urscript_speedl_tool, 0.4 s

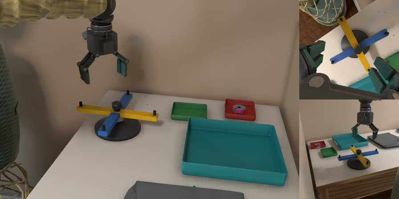R -140 416 1003, 0 100 1, 86 0 50, 112. Base. Camera 614, 0 44 90, 100 -1 0

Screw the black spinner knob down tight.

halt
